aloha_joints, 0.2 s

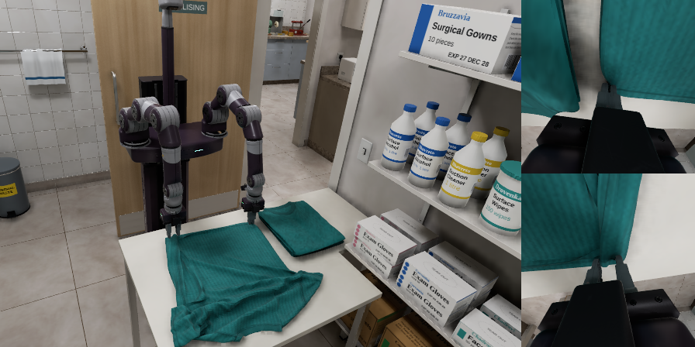R joints -10 57 14 106 3 6 6, 394 -131 837, -4 0 -100, 0 -100 0, 28. L joints 6 43 50 74 0 13 -15, 419 229 815, -1 0 -100, -15 -99 0, 3. Torso joints 799. Base. Camera 1556 -493 1815, -73 48 -48, 50 86 10
[0.112, 0.756, 0.866, 1.290, 0.005, 0.234, -0.266, 0.03, -0.167, 0.991, 0.244, 1.845, 0.061, 0.097, 0.107, 0.30, 0.799, 0.000, 0.000, 0.000]

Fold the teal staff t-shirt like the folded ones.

[0.112, 0.762, 0.866, 1.287, -0.003, 0.233, -0.258, 0.00, -0.167, 1.012, 0.246, 1.827, 0.064, 0.092, 0.104, 0.30, 0.799, 0.000, 0.000, 0.000]
